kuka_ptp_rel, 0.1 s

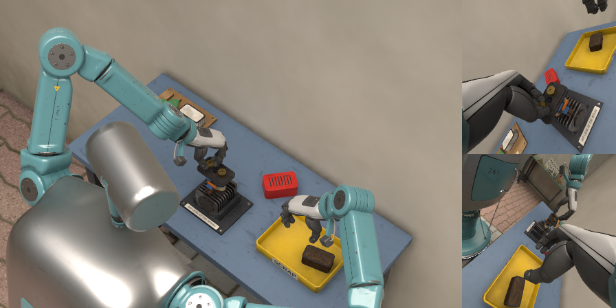R joints 118 66 -91 110 127 -74 -47, 438 -227 184, 0 1 -100, -1 100 1, 53, tips 15 13 125, 21 81 125, 4 80 126. L joints 165 17 -141 129 81 -28 87, 455 69 166, 0 0 -100, -92 40 0, 11, tips 16 -33 124, 20 -58 126, 4 -59 125. Torso joints 209. Base. Camera -411 -739 1680, 47 41 -78, 66 -75 1

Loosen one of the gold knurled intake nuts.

R: PTP_REL {A1 -0.04, A2 -0.02, A3 -0.03, A4 0.03, A5 -0.04, A6 0.06, A7 0.02}
R: GRIP(53.2)
L: PTP_REL {A1 -4.05, A2 -1.05, A3 5.75, A4 -2.17, A5 3.55, A6 -12.21, A7 8.54}
L: GRIP(0.6)
